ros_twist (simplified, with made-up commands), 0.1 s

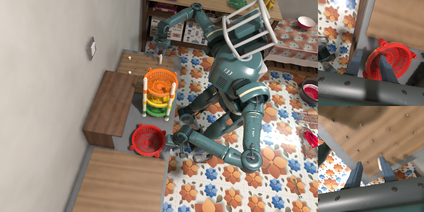R 336 -400 187, 2 2 -100, 72 -70 0, 40. L 460 278 128, 23 -7 -97, 92 -32 24, 40. Base. Camera 714 675 1219, -20 -52 -83, -96 25 8

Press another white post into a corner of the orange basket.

right_twist: {linear: {x: -0.081, y: -0.168, z: -0.095}, angular: {x: -0.04, y: 0.14, z: 0.00}}
right_gripper: {position: 0.040}
left_twist: {linear: {x: 0.000, y: 0.000, z: 0.000}, angular: {x: 0.00, y: 0.00, z: 0.00}}
left_gripper: {position: 0.040}
cmd_vel: {linear: {x: 0.000, y: 0.000}, angular: {z: 0.00}}
